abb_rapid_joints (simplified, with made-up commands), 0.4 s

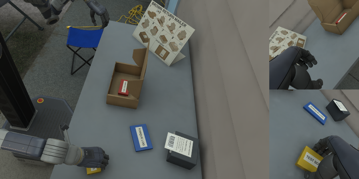R joints 78 54 -71 81 69 -68 -31, 506 -409 836, 0 0 -100, 92 38 0, 52, tips 15 13 124, 21 80 126, 4 81 125, -13 79 122, -27 79 109. L joints 98 40 -56 125 70 -95 -18, 363 335 962, 13 -4 -99, -93 33 -14, 40, tips 15 -19 124, 21 -74 126, 4 -75 125, -12 -75 122, -28 -77 109. Torso joints 539. Base. Camera 584 -675 1663, 5 63 -77, 98 11 15
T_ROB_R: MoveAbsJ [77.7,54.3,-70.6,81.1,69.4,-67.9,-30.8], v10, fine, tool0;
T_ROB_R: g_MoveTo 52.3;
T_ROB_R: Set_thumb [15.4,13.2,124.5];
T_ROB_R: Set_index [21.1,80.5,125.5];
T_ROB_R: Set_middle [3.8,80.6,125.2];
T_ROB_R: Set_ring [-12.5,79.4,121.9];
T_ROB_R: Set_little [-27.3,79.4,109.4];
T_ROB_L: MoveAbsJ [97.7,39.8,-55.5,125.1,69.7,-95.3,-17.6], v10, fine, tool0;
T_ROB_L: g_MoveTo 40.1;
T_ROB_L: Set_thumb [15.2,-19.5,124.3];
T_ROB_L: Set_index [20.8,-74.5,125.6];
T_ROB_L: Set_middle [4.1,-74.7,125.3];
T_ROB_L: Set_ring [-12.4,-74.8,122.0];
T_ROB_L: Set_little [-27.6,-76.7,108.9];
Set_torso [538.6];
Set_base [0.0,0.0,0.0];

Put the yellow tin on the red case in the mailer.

T_ROB_R: g_MoveTo 35.1;
T_ROB_R: Set_thumb [15.7,31.5,122.2];
T_ROB_R: Set_index [21.2,70.4,124.3];
T_ROB_R: Set_middle [3.8,73.4,124.0];
T_ROB_R: Set_ring [-12.4,76.8,120.9];
T_ROB_R: Set_little [-27.3,75.9,109.4];
T_ROB_L: Set_thumb [14.8,-19.6,124.9];
T_ROB_L: Set_index [21.1,-74.7,125.8];
T_ROB_L: Set_middle [4.2,-74.8,125.3];
T_ROB_L: Set_ring [-12.4,-74.9,122.0];
T_ROB_L: Set_little [-27.6,-76.6,108.9];
Set_base [-0.2,0.0,0.0];
